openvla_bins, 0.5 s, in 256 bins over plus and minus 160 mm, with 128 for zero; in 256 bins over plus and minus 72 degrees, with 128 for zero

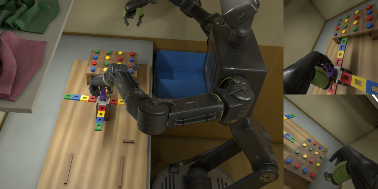R -43 -335 1670, -6 74 67, -100 -6 -2, 21, tips 15 21 125, 15 72 125, 6 43 74, -10 40 66, -21 39 59. L -158 3 1497, -8 75 66, 64 54 -54, 24, tips 16 -30 123, 21 -67 125, 4 -69 125, -13 -64 121, -28 -66 110. Base. Camera 1161, 6 -74 -67

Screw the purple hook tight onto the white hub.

128 128 128 128 128 128 56 128 128 128 128 128 128 128 128 128 128 128 128 128 128 128 128 130 126 122 196 188 23 128 128 128 128 128 128 128 128 128 128 128 128 128 128 128 128 128 128
